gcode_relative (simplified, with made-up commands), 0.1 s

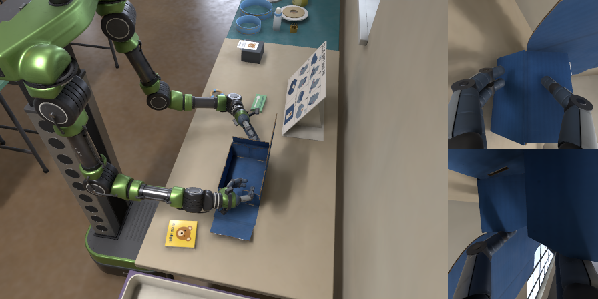R 609 -91 80, 55 78 -30, -83 55 -8, 21, tips 0 -20 145, 12 19 146, -12 18 146. L 613 143 92, 60 -71 -38, -9 -53 84, 61, tips 0 39 145, 12 -38 147, -12 -38 147. Base. Camera 672 -910 1243, -12 64 -75, 99 17 -1

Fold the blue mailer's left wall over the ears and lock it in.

T1 G91 G1 X0.0 Y0.0 Z0.0 A0.0 B0.0 C0.0 S23.7
T2 G91 G1 X0.0 Y0.0 Z0.0 A0.0 B0.0 C0.0 S61.9
